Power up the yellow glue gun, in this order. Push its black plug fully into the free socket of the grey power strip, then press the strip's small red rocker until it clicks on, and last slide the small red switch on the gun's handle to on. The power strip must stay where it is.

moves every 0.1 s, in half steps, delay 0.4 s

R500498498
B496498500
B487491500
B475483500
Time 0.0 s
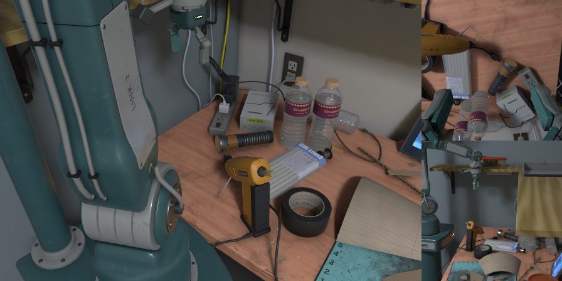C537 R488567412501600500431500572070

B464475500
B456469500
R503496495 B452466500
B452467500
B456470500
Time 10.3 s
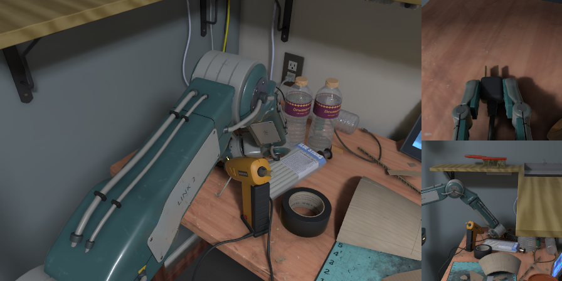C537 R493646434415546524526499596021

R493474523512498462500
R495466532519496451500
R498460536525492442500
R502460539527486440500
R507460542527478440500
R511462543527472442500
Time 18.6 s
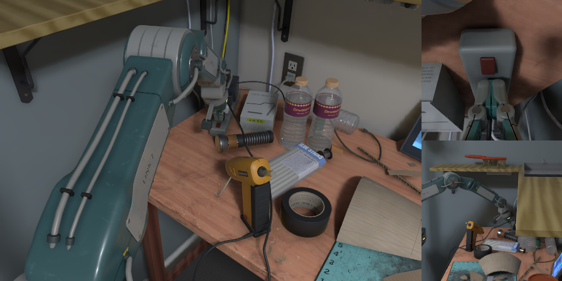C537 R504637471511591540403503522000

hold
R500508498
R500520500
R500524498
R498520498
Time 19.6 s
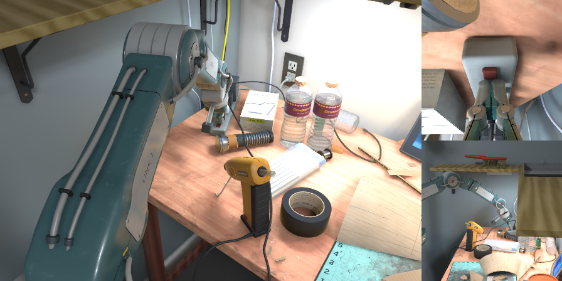C537 R504639470512591541403502522000

R494472491506498499500
R487462485513498499500
R473454464517498496500
R464450439521496496512
R464456419523496499500
R469468405519498498523
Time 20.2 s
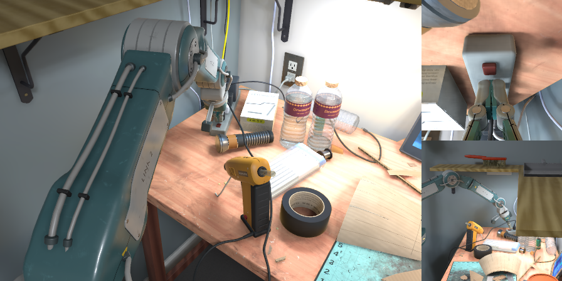C537 R504636469511590542402502522000

R475482417512502501500
R483492435510504502500
R490496443508504502500
R489496436506506499512
R487498415509512498500
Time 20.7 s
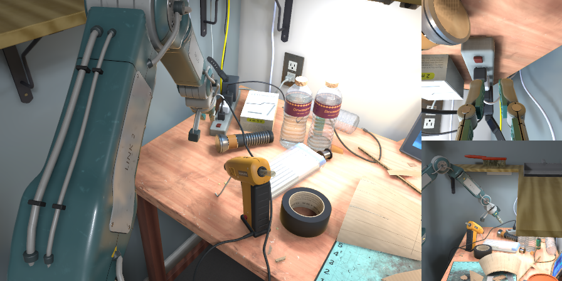C537 R495626452512580558402501519021

R489502399511516496517
R494506392510518492500
R501512392504522489516
R509516391499524485500
R517520393493526484500
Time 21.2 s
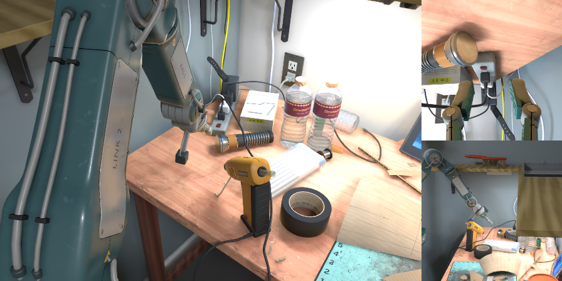C537 R491625433516575564403499525035

R525522403486528489500
R534524409480530496500
R542526417482532498500
R550526427482532500500
R557526436484530501500
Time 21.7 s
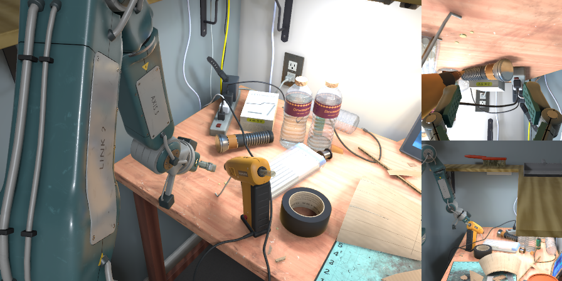C537 R492630402539571559412510547058

R559524445487528501500
R550518458494522501500
R536512473496516501500
R519504488
hold
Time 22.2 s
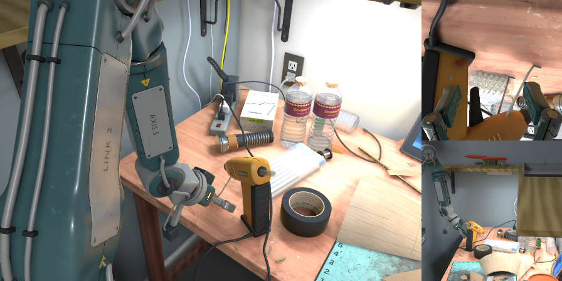C537 R504637383552577536427519566058

hold
hold
hold
hold
R500498498
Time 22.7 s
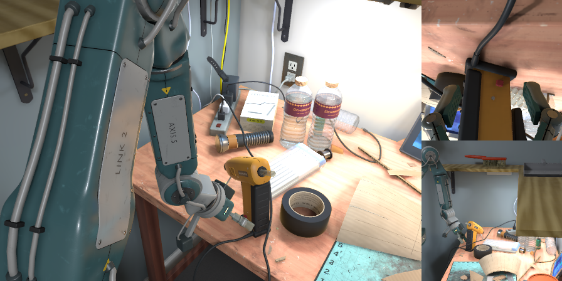C537 R512640377555579526435521573058

hold
R500498498
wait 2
R511506498500504498500
R523516497500506498497
R529516500
R525510505
R513504505
R504500499
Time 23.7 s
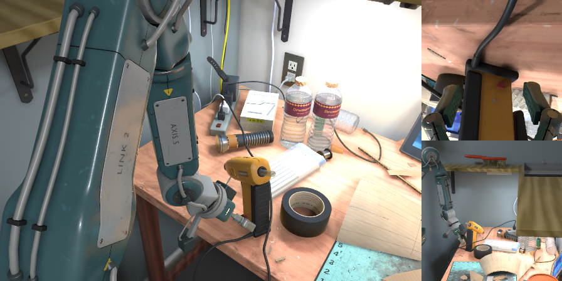C537 R514642377556579525437521574058

hold
R500496498500500500460
R498496498500500500460
R498496498502500500460
R498498500502500500460
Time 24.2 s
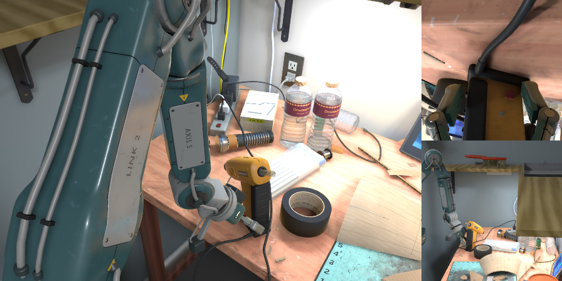C537 R518644378557579525437521575055

R500498500502500500490
R500498500509500506490
R500498500516500510490
R500496500520500510500
R500496500520500510500
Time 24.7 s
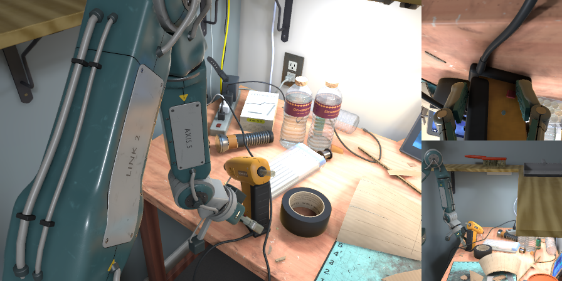C537 R518644378557578525437521575045

R500498500513500507500
hold
hold
R500500500502500500513
hold
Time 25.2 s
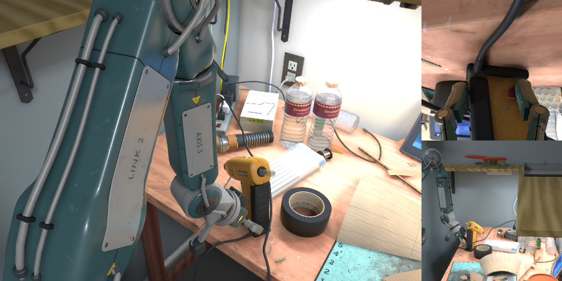C537 R518643377552578536437506577044

hold
hold
R498494498
R489490494496500499500
R478486489493500496500
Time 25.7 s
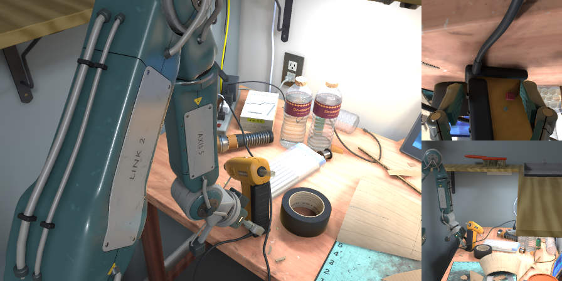C537 R518644378551577537437505577056

R472480490493500496500
R469474493493500496506
R463462502494500499500
R457452511494500499510
R453446517495500497500
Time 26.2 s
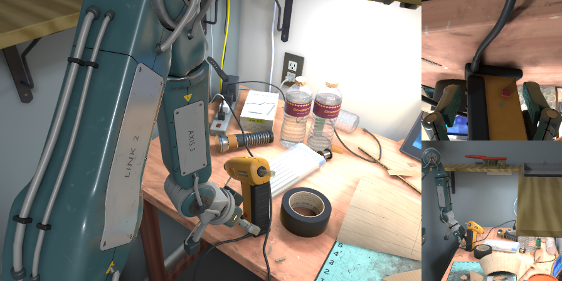C537 R514641377553578534437510577057

R453446517497500497503
R461454512496500499500
R472468508
R487484503
hold
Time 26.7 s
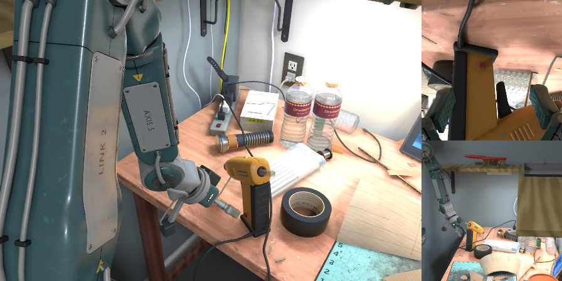C537 R503631379555578530437515576069

R500496498
hold
hold
hold
hold
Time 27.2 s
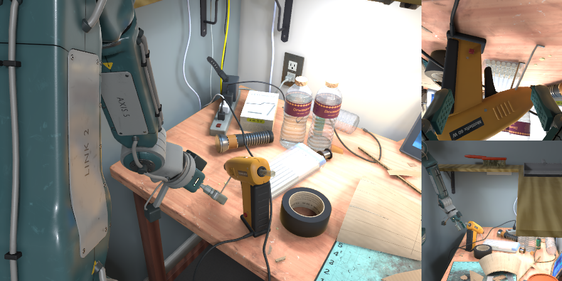C537 R498625381555579529437516576070

hold
hold
hold
hold
hold
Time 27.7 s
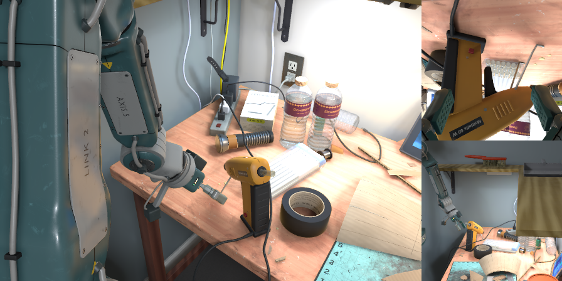C537 R498625381555579529437516576070

done
